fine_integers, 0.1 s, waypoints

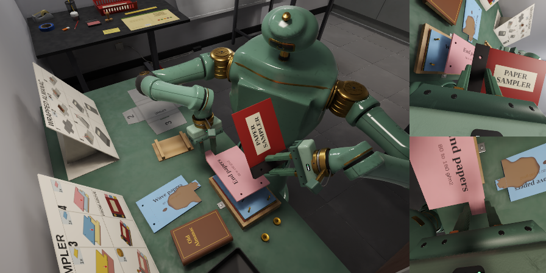R 447 -118 100, 13 21 -97, 87 -50 1, 33. L 483 105 219, 3 -81 -59, -32 -56 76, 31. Base. Camera 926 138 773, -59 -33 -74, -49 87 0
44682,-11774,10040,-25977,-15056,-3335,3323,48330,10528,21860,21778,-3385,2124,3095,0,0,0

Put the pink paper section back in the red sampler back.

45211,-9710,9586,-25897,-15125,-3454,48,48275,10508,21972,21886,-3468,2211,0,26,-9,3
